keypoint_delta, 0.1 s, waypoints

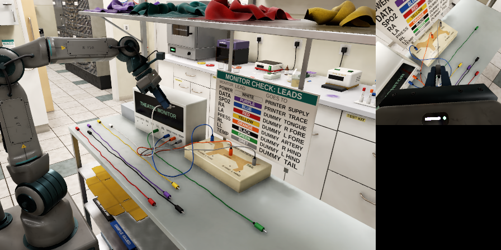R -73 323 924, 57 82 -7, -12 -1 -99, 12. Base. Camera 1437, 0 40 92, 100 -1 0

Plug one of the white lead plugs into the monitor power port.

R443510567492500528506501551 B500500500
